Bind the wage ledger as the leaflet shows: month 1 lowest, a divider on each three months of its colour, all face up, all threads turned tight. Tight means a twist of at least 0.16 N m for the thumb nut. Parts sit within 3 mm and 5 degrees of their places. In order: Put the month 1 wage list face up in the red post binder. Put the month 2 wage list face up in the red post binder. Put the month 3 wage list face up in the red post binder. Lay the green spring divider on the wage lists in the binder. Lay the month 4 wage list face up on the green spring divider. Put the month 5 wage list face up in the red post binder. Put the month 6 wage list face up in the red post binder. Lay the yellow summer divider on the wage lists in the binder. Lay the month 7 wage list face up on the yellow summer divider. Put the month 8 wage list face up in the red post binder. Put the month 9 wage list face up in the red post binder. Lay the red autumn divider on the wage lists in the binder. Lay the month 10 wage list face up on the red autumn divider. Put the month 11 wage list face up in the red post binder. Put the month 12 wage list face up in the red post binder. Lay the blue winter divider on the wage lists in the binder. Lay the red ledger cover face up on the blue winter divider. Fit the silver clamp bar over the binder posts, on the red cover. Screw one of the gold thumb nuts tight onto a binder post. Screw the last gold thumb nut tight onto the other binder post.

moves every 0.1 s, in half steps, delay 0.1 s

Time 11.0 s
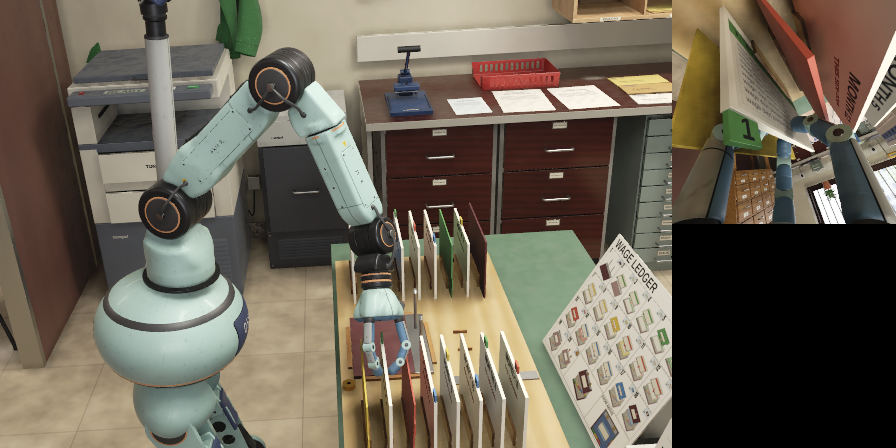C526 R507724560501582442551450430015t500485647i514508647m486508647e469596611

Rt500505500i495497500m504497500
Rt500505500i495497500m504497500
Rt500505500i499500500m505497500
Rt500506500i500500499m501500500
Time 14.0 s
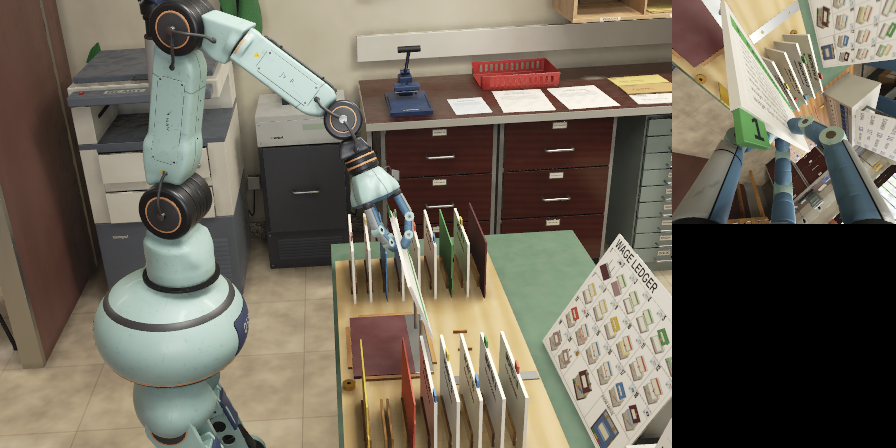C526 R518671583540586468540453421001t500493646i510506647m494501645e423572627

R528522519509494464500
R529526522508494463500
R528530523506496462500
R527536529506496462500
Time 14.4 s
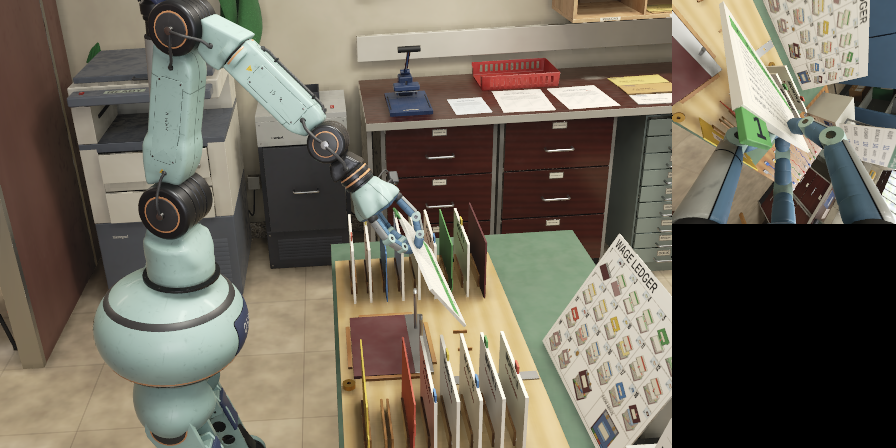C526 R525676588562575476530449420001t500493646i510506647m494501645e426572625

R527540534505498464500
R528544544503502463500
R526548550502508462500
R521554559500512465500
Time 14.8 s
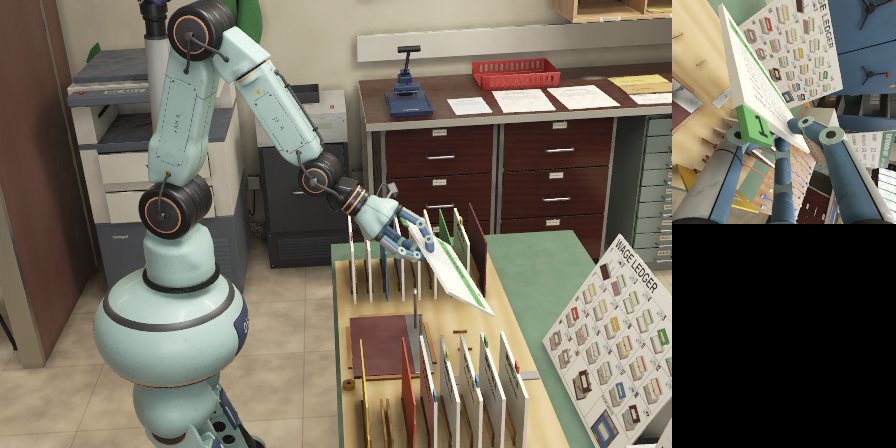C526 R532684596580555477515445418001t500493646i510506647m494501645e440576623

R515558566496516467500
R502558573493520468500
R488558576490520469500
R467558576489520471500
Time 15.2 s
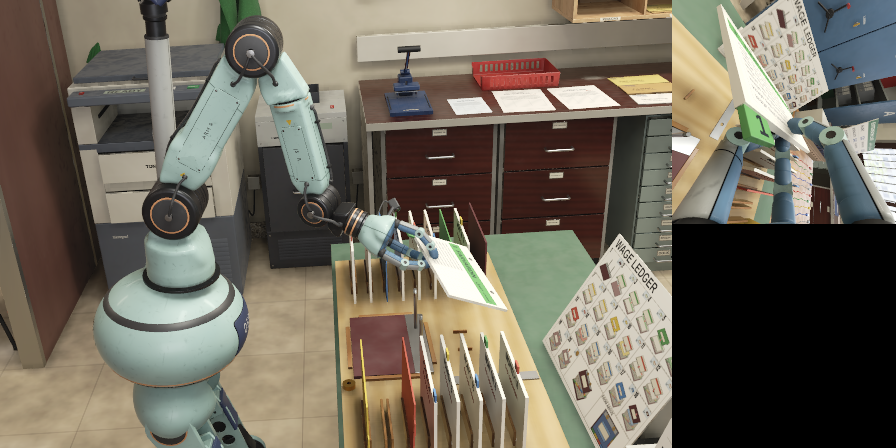C526 R534695610587535465491442419001t500493646i510506647m494501645e465591634

R448556574488520472500
R435552568487518474500
R427550562487516474500
R420552553489512475500
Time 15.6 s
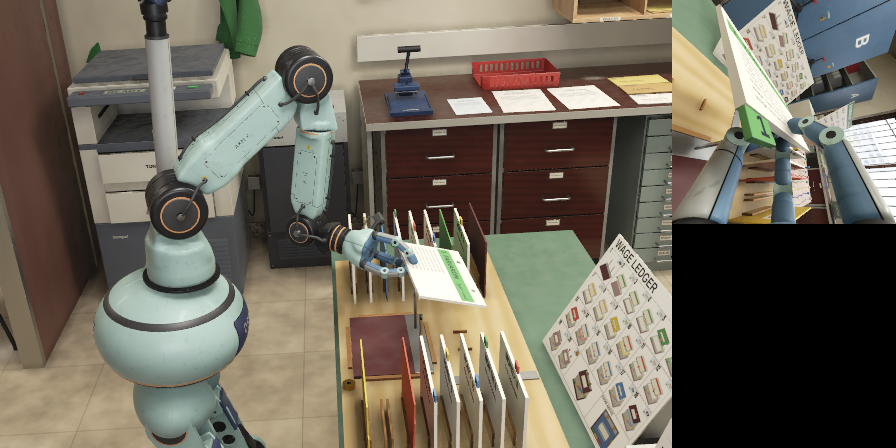C526 R520708626585512449466439429001t500493646i510506647m494501645e480614661

R418552545490510478500
R423554534491508483500
R431554523495506488500
R448544509499504495500
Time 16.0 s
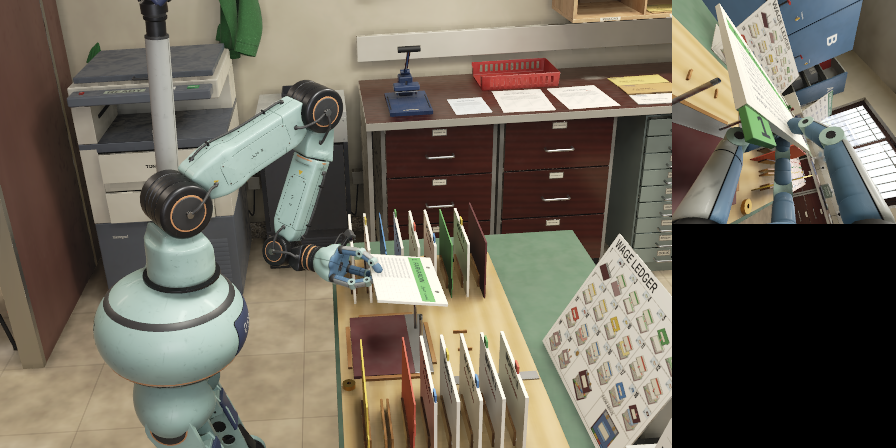C526 R505717633583499445456439434001t500493646i510506647m494501645e478639685

R468532500
R486520496
R497508498
hold
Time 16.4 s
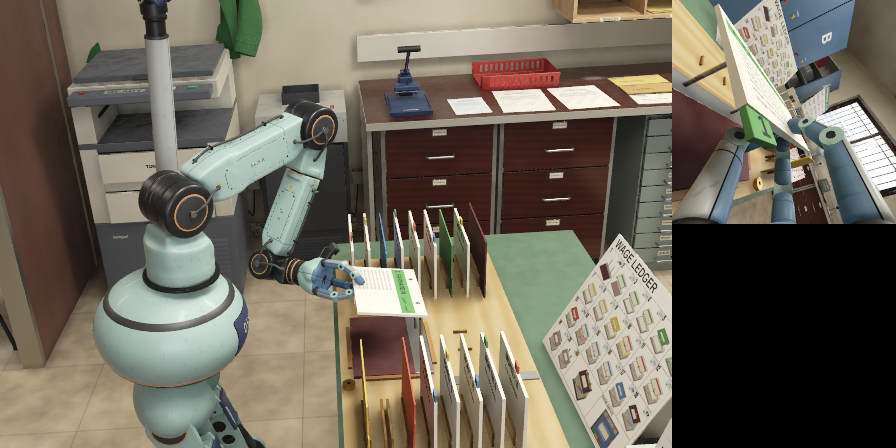C526 R499723633583497444454439435001t500493646i510506647m494501645e477646690

hold
R504510498503502495500
R508518498503504490500
R508522498503504490500
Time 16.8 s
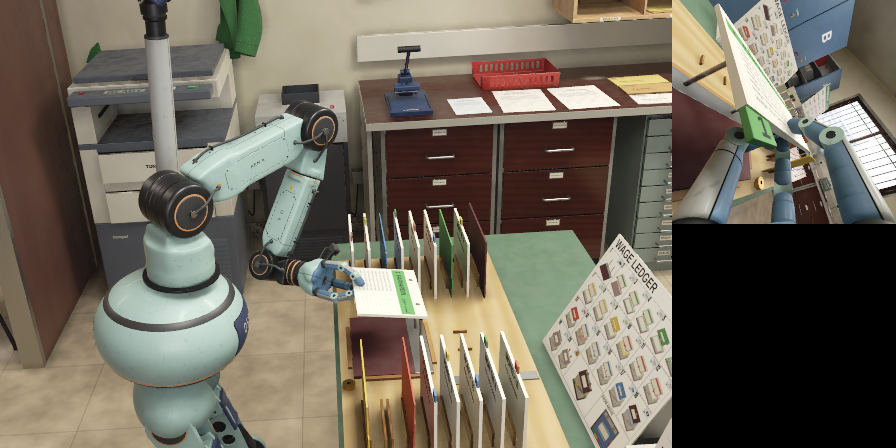C526 R499724633582496443452441435001t500493646i510506647m494501645e478648689

R506522497502502492500
R504518498503502495500
R503516499501500498500
R500514500
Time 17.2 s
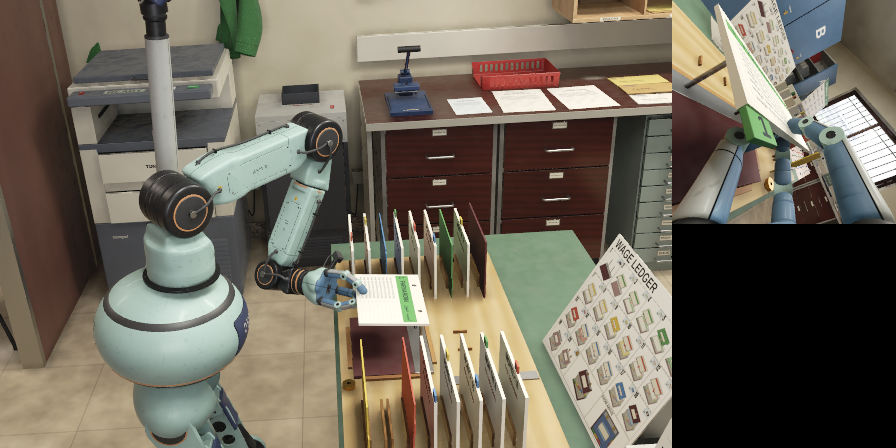C526 R500728632581494441448445435001t500493646i510506647m494501645e479654689

R500514500
hold
R499502502
hold
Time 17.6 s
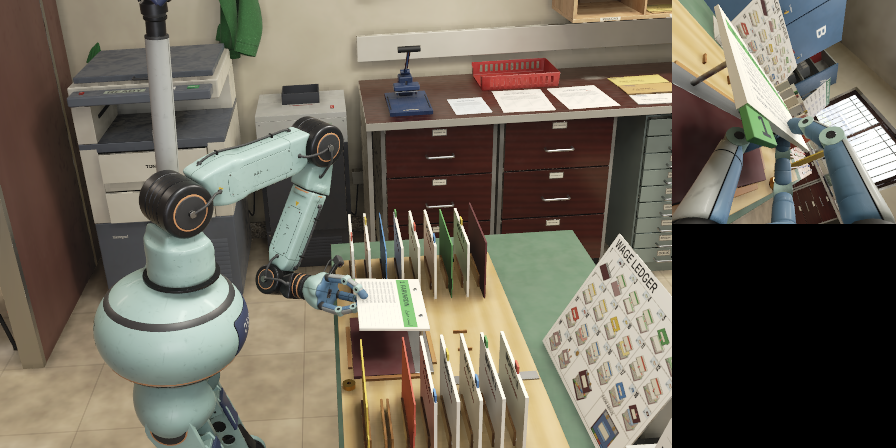C526 R501731632581494442448445435001t500493646i510506647m494501645e479656689

hold
R500512500501500503500
R500526500501500505500
R500536500499500509500
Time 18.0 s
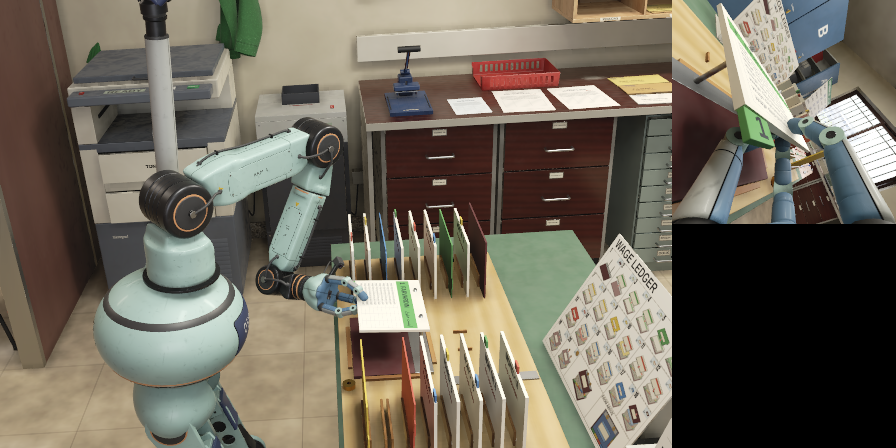C526 R501735632581496442450444434000t500493646i510507647m494501645e479657689

R500540500498500511500
R500542500500500512500
R499542502501500510500
R499532502500500507500
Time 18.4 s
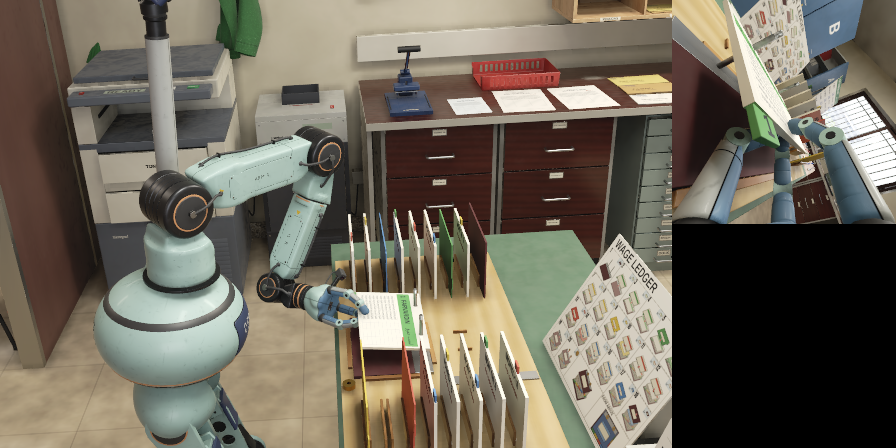C526 R501743632581501442454440435001t500493646i510507647m494501645e479663689

R500524500500500507500t500516490i477485483m520490485
R500512500t500506497i492495496m507496496
Rt500499500i501500500m499500500
Rt500497500i503502500m497502500
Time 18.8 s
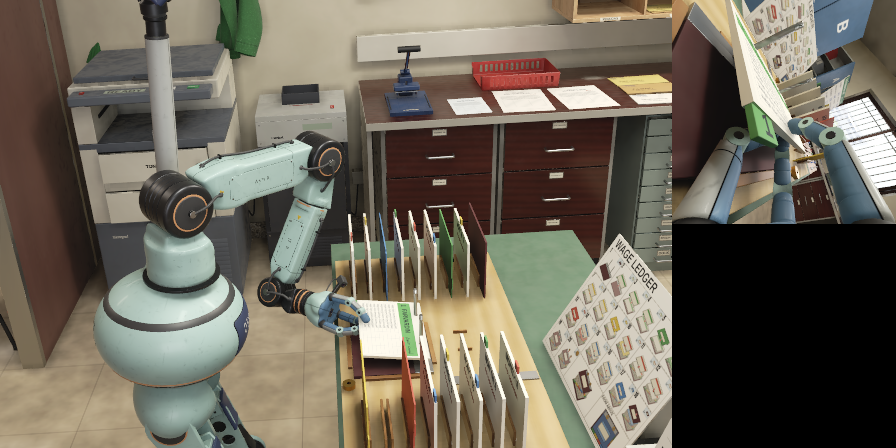C526 R501746632581504441456439435004t500491647i512508648m493501646e480665689

Rt500495500i504502500m496503500
R500500500t500494499i504502498m494504500
Rt500494500i503501499m495505501
Rt500495500i500500499
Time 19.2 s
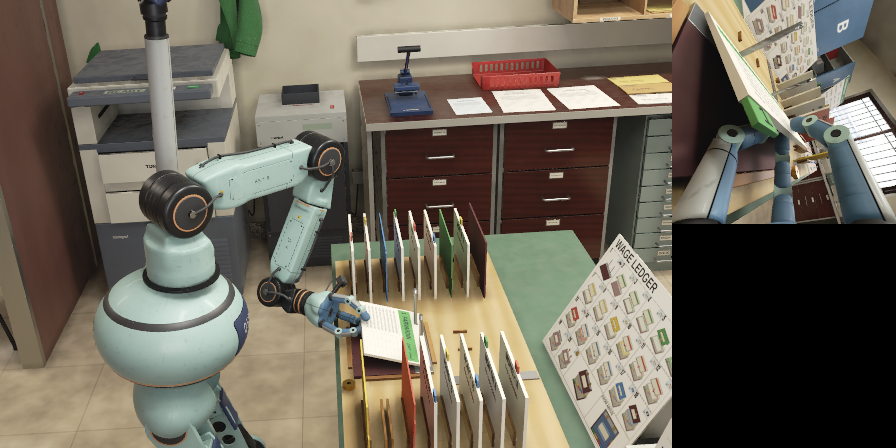C526 R501746632581504441456439435014t500485646i515509647m488505645e480665689

Rt500496500i499499500m498503501
hold
Rt500499500m501501500
Rt500505499i496497498m505498498
Rt500507498i493496496m508497496
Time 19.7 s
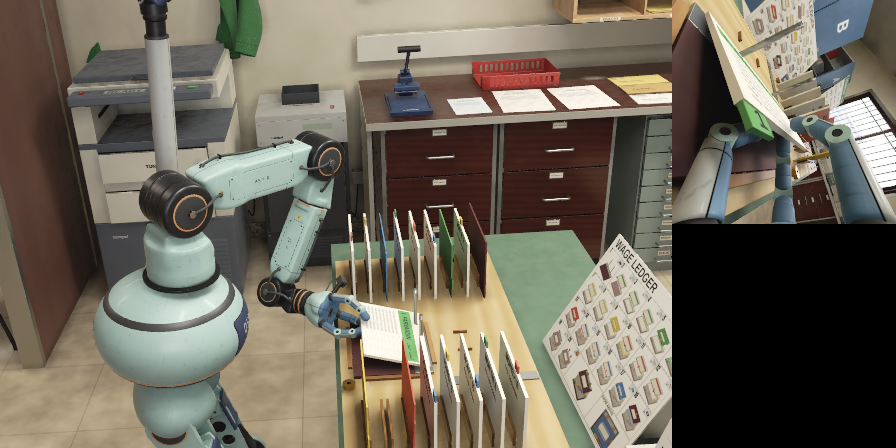C526 R501746632581504442456439435017t500481646i514508646m486507646e479664689

R498500499
R487500499t500503499i498499499m503499499
R474498501t500497500i503502501m497503501
R465498500t500494502i506504502m492506503
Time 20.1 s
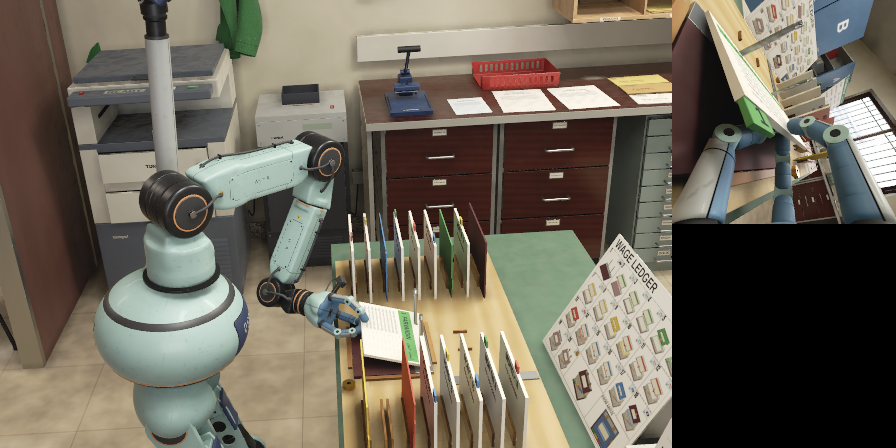C526 R499746632581504442456439434009t500486645i511506645m490504644e478665691

R463498499t500494502i507504502m492507503
R464486498t500495501i505503501m494504501
R468466500
R485438510505500503500m499500500
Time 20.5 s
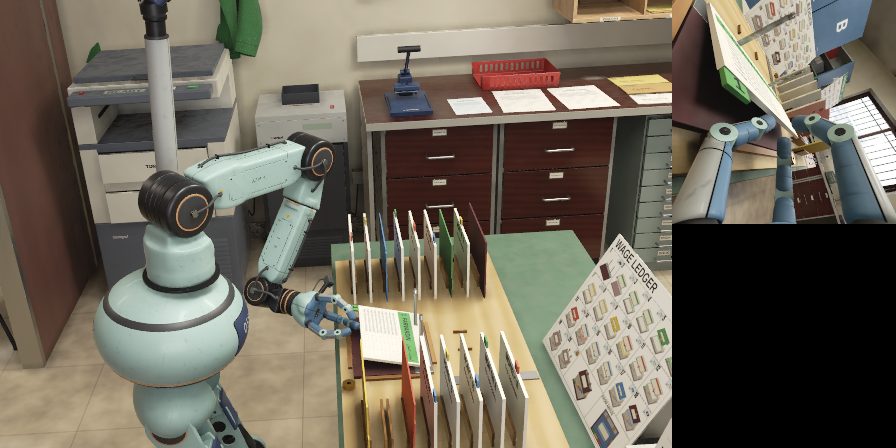C526 R491744632581504442456439434025t500479647i517510647m483510647e472665697

R508414518509500508500t500501500
R530408529515500514500
R545414538521498519500
R555428544525496521500
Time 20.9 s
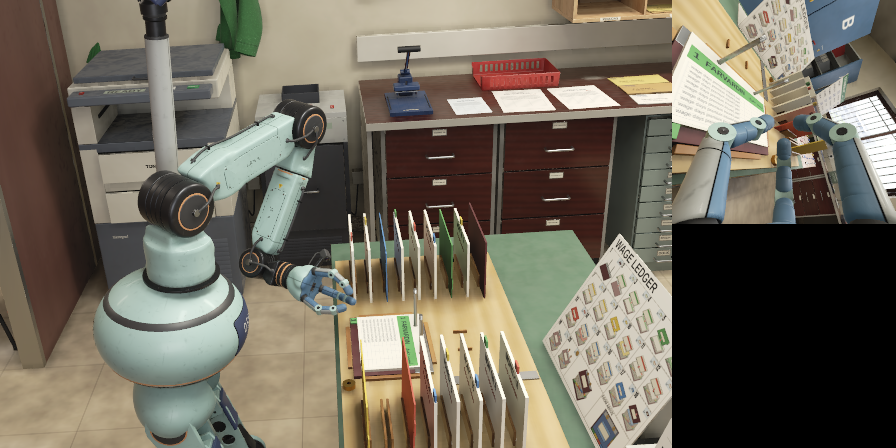C526 R494727637581516443461442429025t500479647i518510646m482510647e468631693

R559444546525494521500
R559454546525490524500
R553460540525486524500
R545466533524484523500
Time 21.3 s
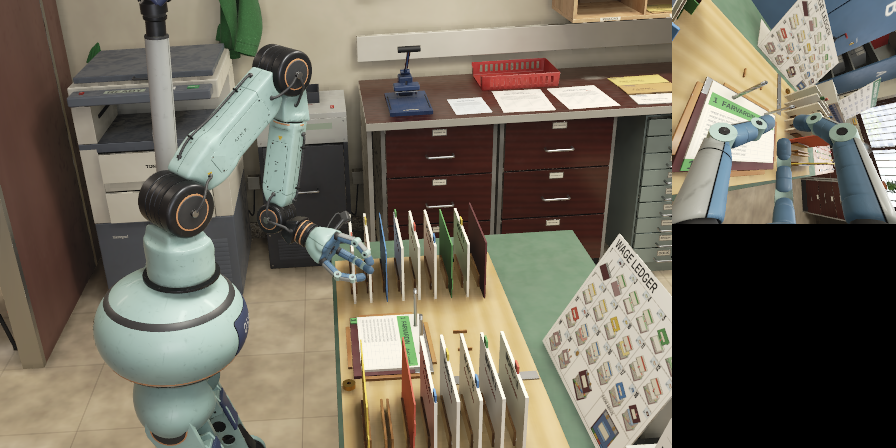C526 R506716647579540453475451417025t500479647i518511646m482510647e461601674

R537470531524484523500
R532472533524482523500
R529476533524482523500
R527480534522482522500
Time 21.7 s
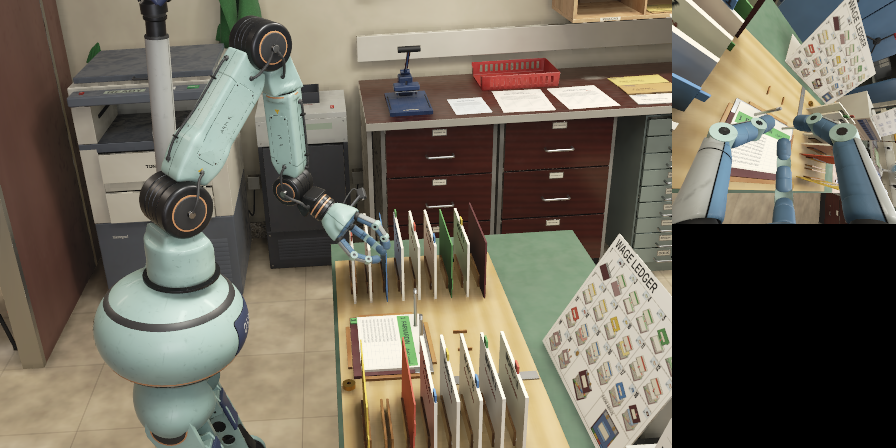C526 R514710655575560471494463407025t500479647i518511646m482510647e452587658

R523482536522480522500
R520484537524480523500
R519486539524480523500
R518486541522480522500
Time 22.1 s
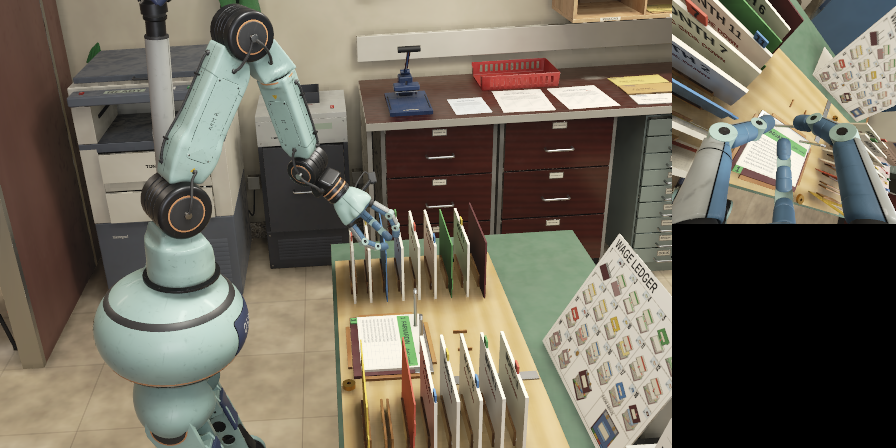C526 R518707664566575492512479403025t500479647i518511646m482510647e446581648

R516488540521480524500
R515488539521480524500
R514488540524480523500
R513490542522480522500
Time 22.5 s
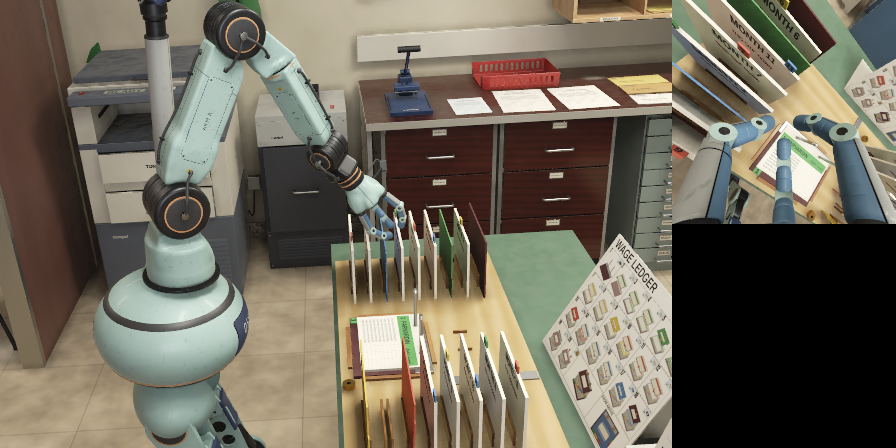C526 R521704675550585516530501405025t500479647i518511646m482510647e445579644

R514492540521480524500
R514492540523480525500
R512492539522480522500
R512494539522480522500
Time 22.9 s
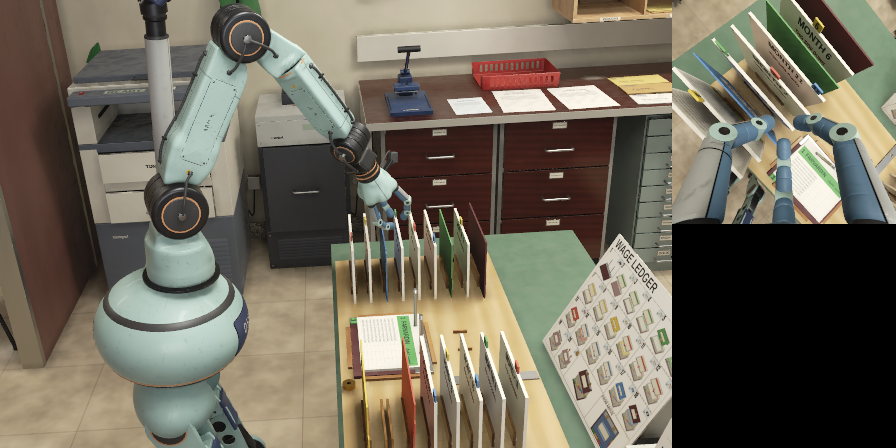C526 R523703682533588533541518410025t500479647i518511646m482510647e450582642

R510500538521480524500
R510508538521480524500
R509516536522480522500
R508534530519482518500
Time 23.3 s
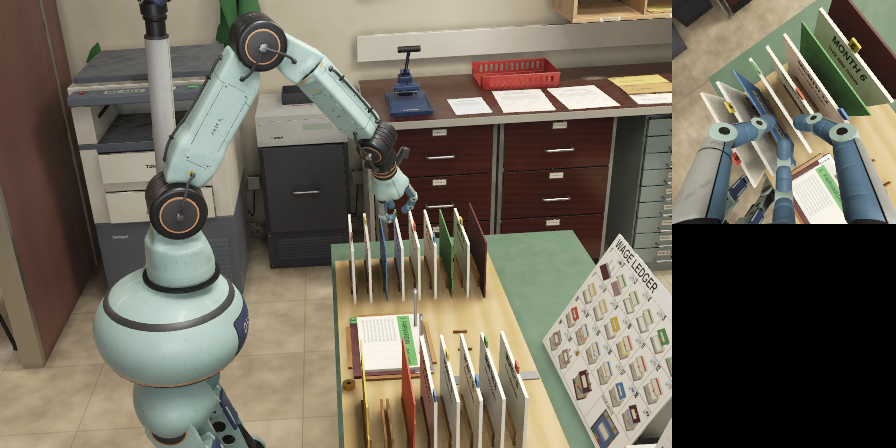C526 R524703691512586550548539422025t500479647i518511646m482510647e460588643

R505552524514486515500
R503552511508492509500
R501542503503498502500
R498524499
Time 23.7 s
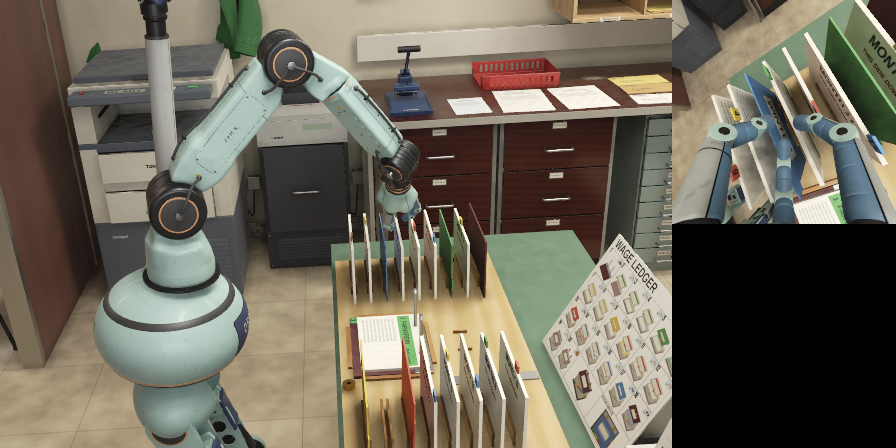C526 R525713696499582558551550430025t500479647i518511646m482510647e471597645

hold
hold
hold
R503512502
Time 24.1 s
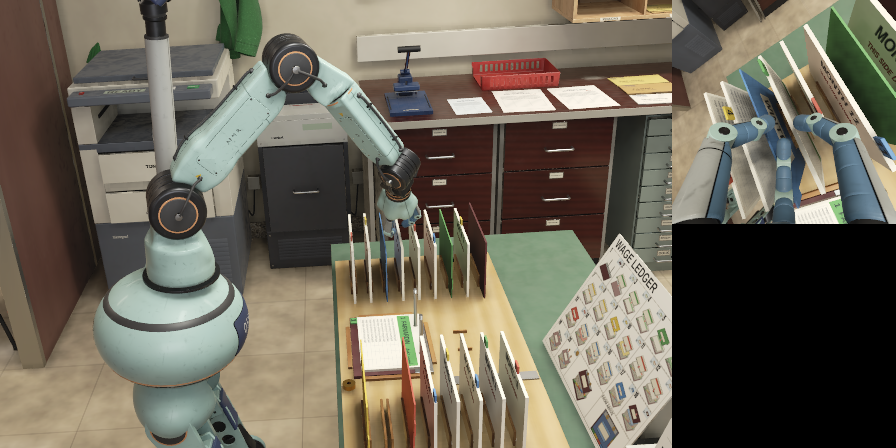C526 R525715695500582558551550430025t500479647i518511646m482510647e471597645

R504526505t500501500m501500500
R502532504t500505498i495497498m505497498
R502530501t500502500i498499500m502499500
R500528500t500505498i494496497m506497497
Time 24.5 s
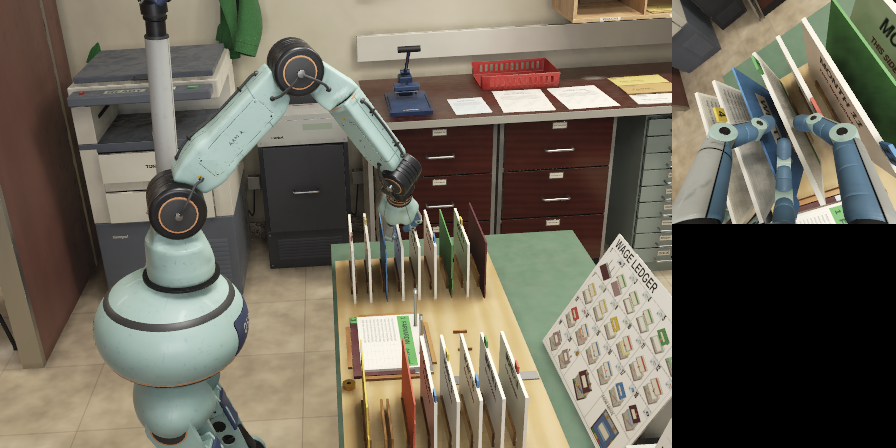C526 R525720696499582558551550430021t500482646i516510646m484509646e474601646

R500522500t500499501i501501501m499501501
R500514500i501500501
hold
Ri502501501
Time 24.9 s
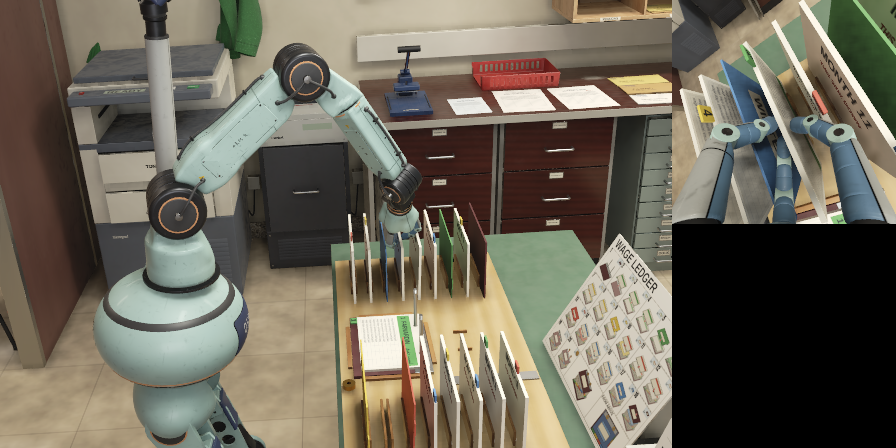C526 R525724696500582558551550430019t500482647i515508646m485509646e476603646

Rt500505500i497499501m504498500
hold
Rt500506500i496498500m504497500
Rt500505500i495497500m504497500
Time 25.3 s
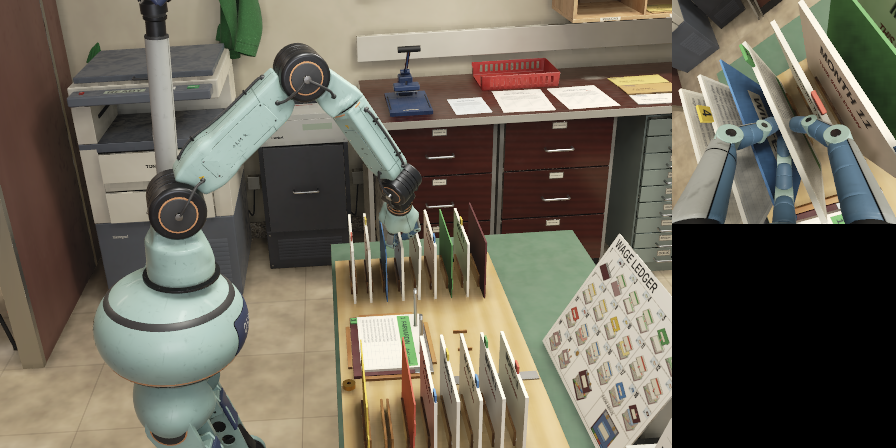C526 R525724696500582558551550430012t500487647i513507647m488507647e476603646

Rt500505500i495497500m504497500
Rt500500499i499500500m505497500
Ri500500499m505497500
Rt500499499m506497499
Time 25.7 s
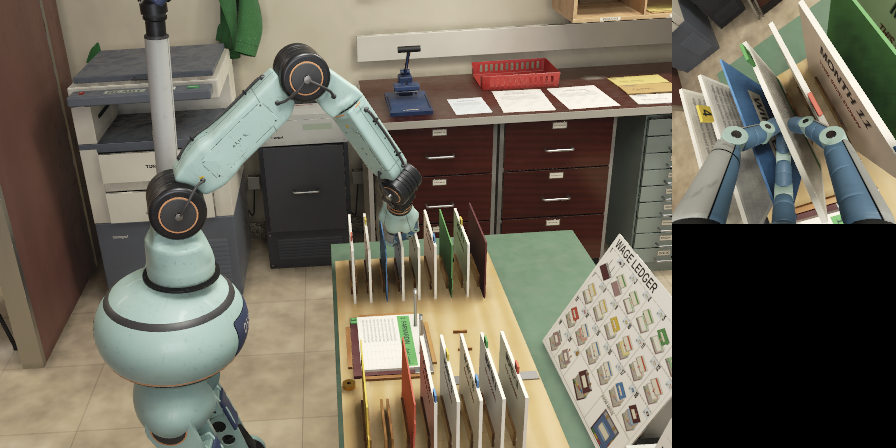C526 R525724696500582558551550430008t500488647i512507648m491504647e476603646

Rt500501499i496498498m503499498
Rt500510496i485491492m512494492
Rt500518490i475486483m521489483
Rt500522486i470483476m527486477
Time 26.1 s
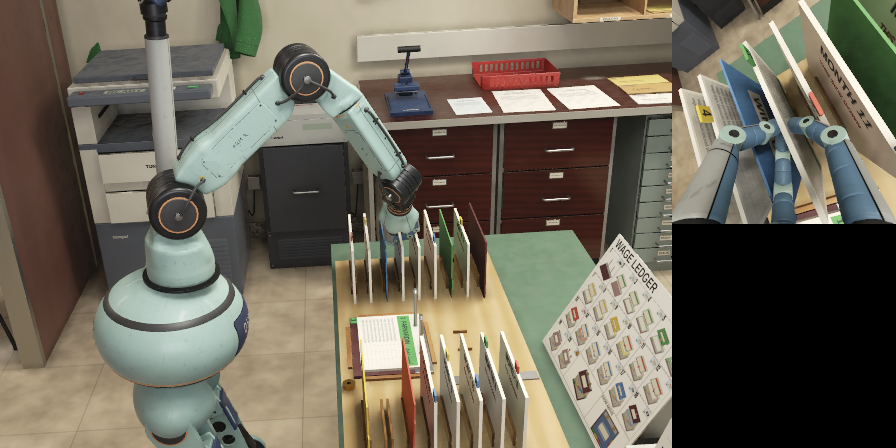C526 R525724696500582558551550430002t500491645i511506647m494501645e476603646

Rt500520488m526488479
Ri471482477
Rm525488479
Rt500519488
Ri472482478
hold
hold
hold
R498498499
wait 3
R500478500
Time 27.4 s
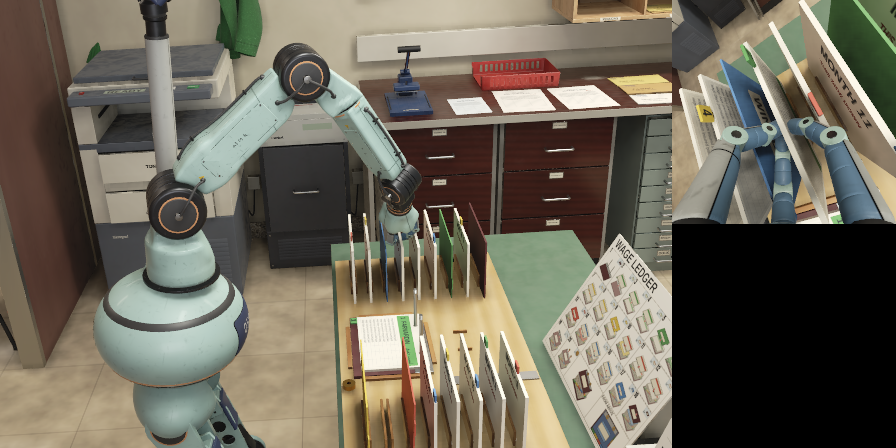C526 R525724696500582558551550430001t500492645i510507646m495501645e476603646

R501456498
R499432495
R498416487
R500406477
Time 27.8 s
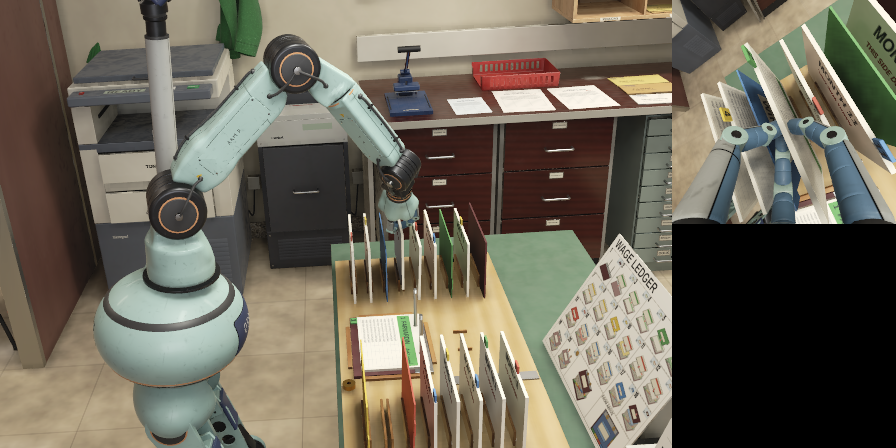C526 R525708694500582558551550429001t500492645i510507646m494501645e469595644

R500404465i473482478
R501404459
R500402456
R500402456
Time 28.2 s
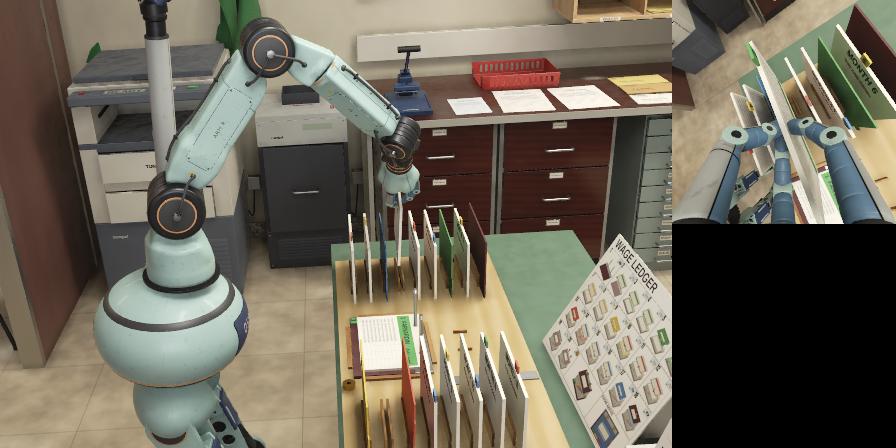C526 R525690686500582558551550429001t500492645i510507646m494501645e457585638

R501406459498500499500
R505422464490502489500
R508442470481504482500
R510462478477504475500
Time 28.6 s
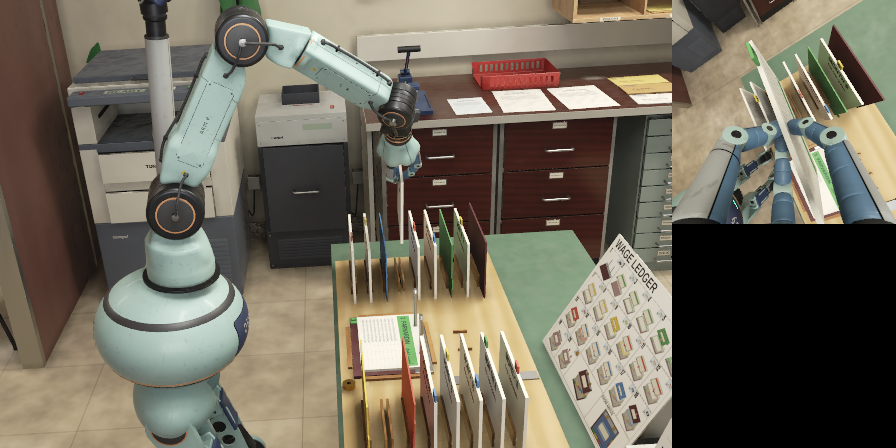C526 R527673678507586551553540425001t500492645i510507646m494501645e446579635

R509480484477504473500
R511490485475506472500
R512494484478506471500
R510500483480504470500
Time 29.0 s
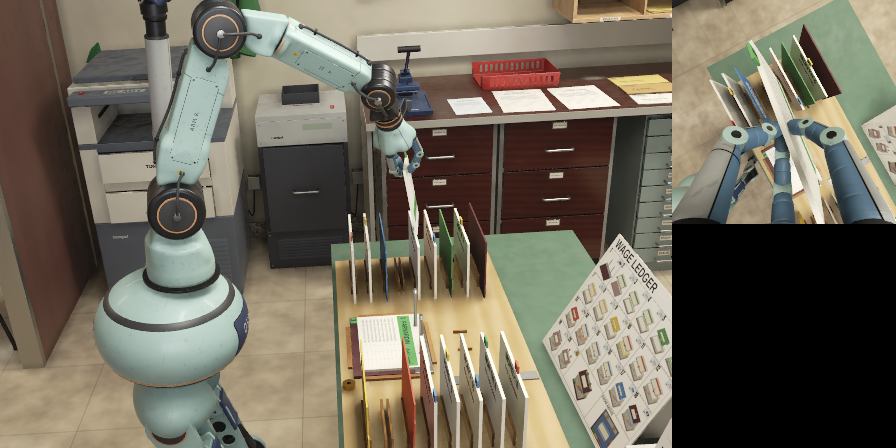C526 R529670674527589535556515418001t500492645i509507646m494501645e437575635

R510504483481502468500
R511510481482502467500
R510514478485502466500
R510520476488502465500
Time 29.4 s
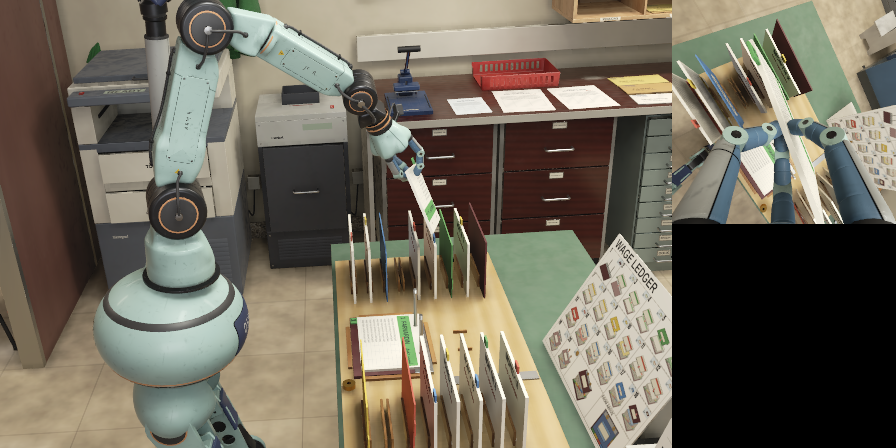C526 R533672669549584524555491417001t500492645i509507646m494500645e431573635

R510524476489500463500
R509528473489500463500
R508532470491498464500
R507538465491496464500
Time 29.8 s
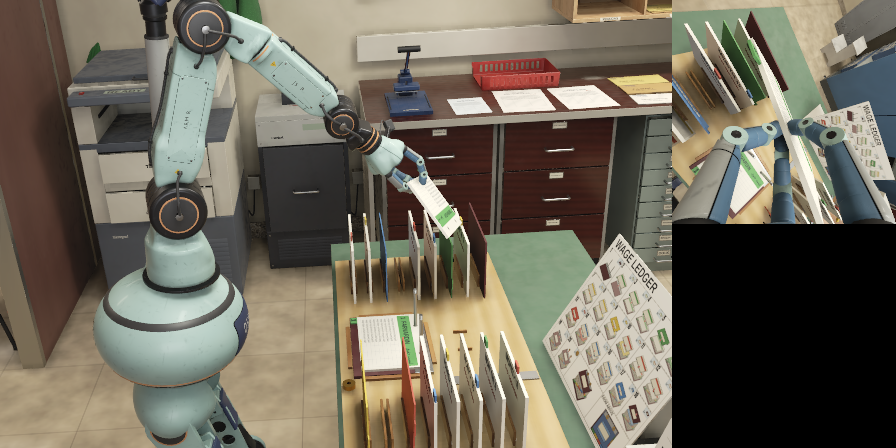C526 R535678664569570518551471419001t500492645i509507646m494500645e432574635

R506540462493494464500
R504540454493492464500
R502546448495488465500
R498548443496482467500
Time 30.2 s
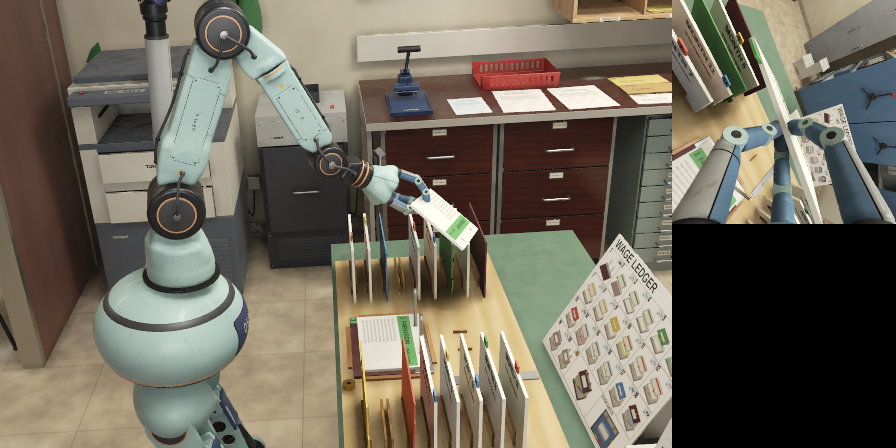C526 R537688653585548523547453425001t500492645i509507646m494500645e444578634

R491548439499480469500
R482548436501478470500
R471550435504476470500
R459550435505476471500
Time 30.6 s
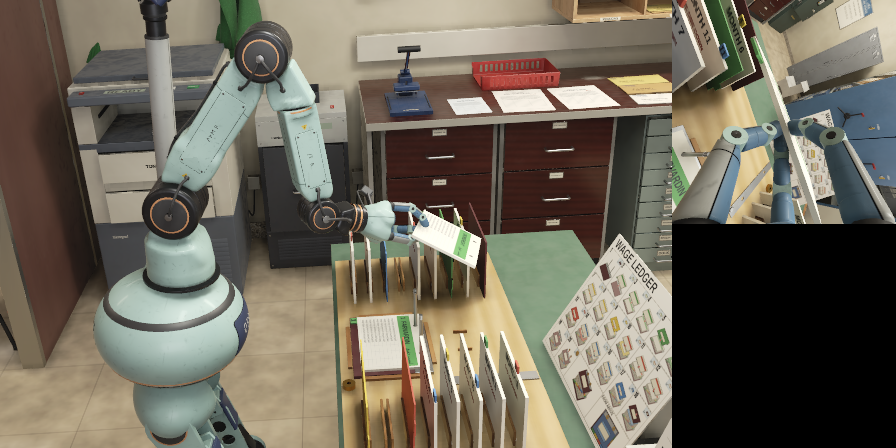C526 R532698640588529538548444432001t500492645i509507646m494500645e465591622

R448550435505478471500
R435552437505480471500
R428552442505480471500
R423552450506482474500
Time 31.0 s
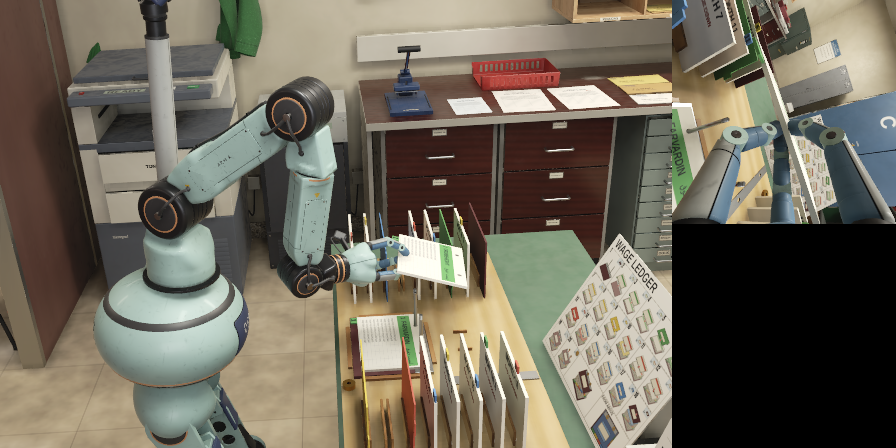C526 R519707629585512551546438436001t500492645i509507646m493500645e477614594

R418556457507484476500
R424556467504488481500
R433554480501492487500
R451544492
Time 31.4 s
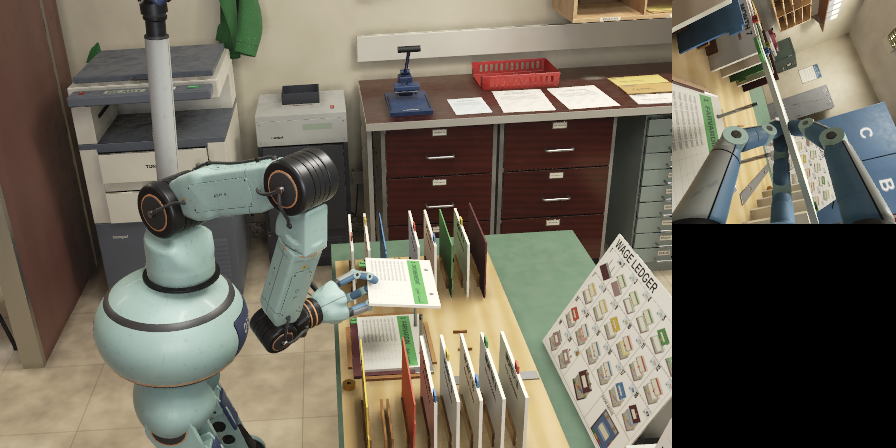C526 R503718621581498558543435438001t500492645i509507646m493499645e474637570

R470534499
R486520501
R497506501500500500500
hold
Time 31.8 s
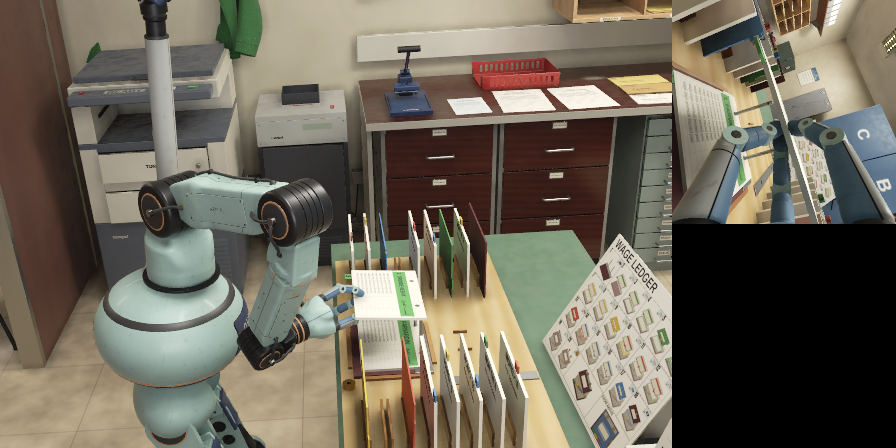C526 R499723621581497558543434438001t500492645i508507646m493499645e472643566

hold
R505512503
R508524507503500499500
R509528508
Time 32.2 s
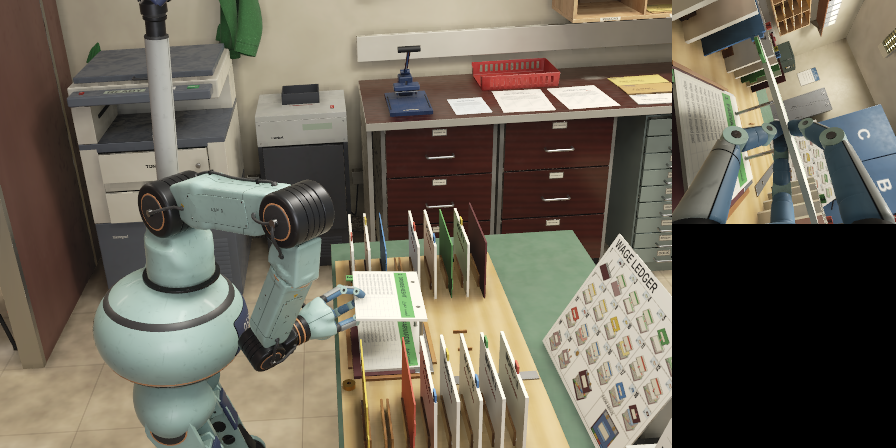C526 R499725622581497558543435437001t500492645i508507646m493499645e474646567

R509526505503500499500
R503522502
R500516500
R500514500
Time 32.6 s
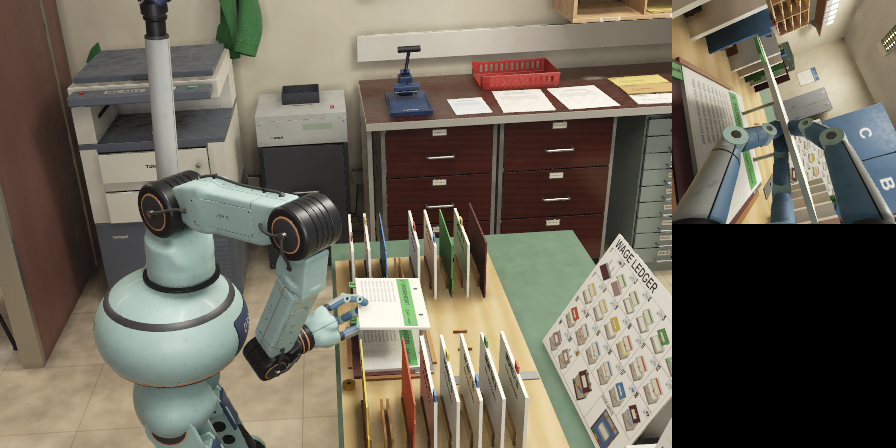C526 R500730623581496558543436436001t500492645i508507646m493499645e476652567

R500514500
hold
R500502500
hold
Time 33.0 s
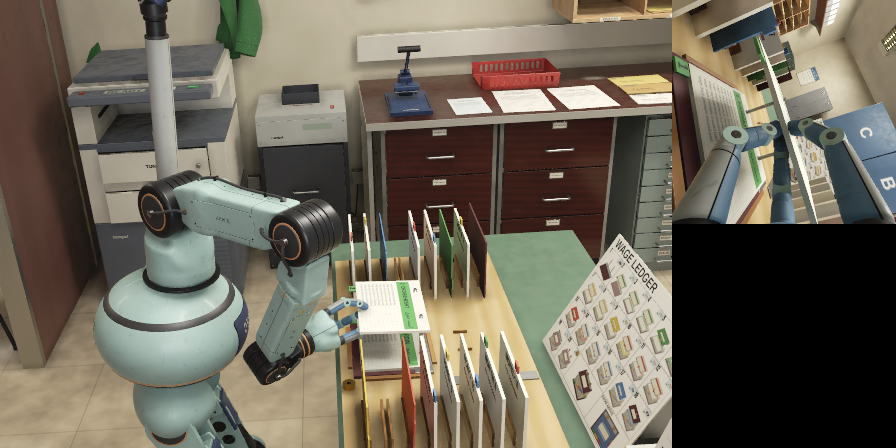C526 R501732623581496558542435437001t500492645i508507646m493500645e476654567

hold
R502516501500500504500
R502534501499500509500
R503548499499500513500
R503554499500500516500
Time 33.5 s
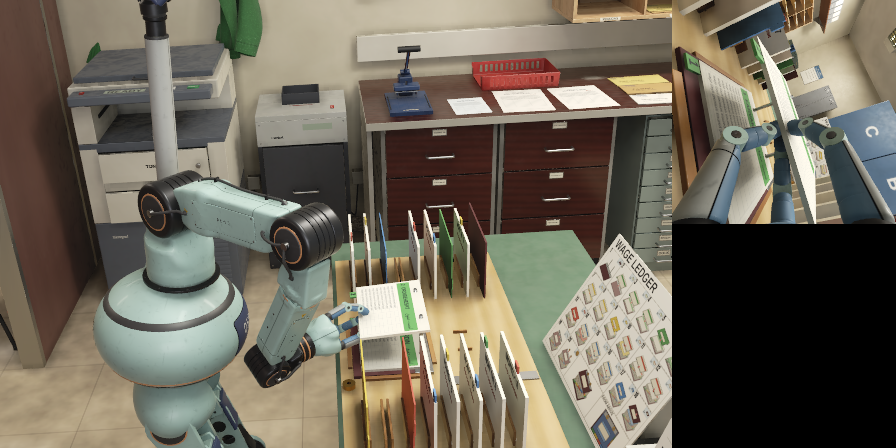C526 R501739623581501559546438437001t500492645i509507646m493499645e477658567

R502546501500500512500
R502534501499500509500t500515491i480485485m521492486
R501518498t500505497i493495496m507497496
Rt500499500i501500500m499500500
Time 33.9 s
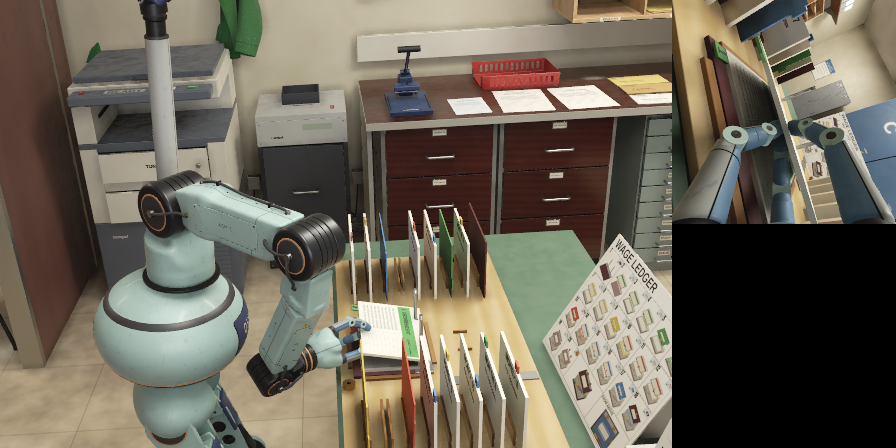C526 R501746623581506559551441437002t500491645i509508647m493499645e477662567

R500500500t500497500i503501500m497502500
Rt500497500i504502500m497502500
hold
Ri502501500m498502500
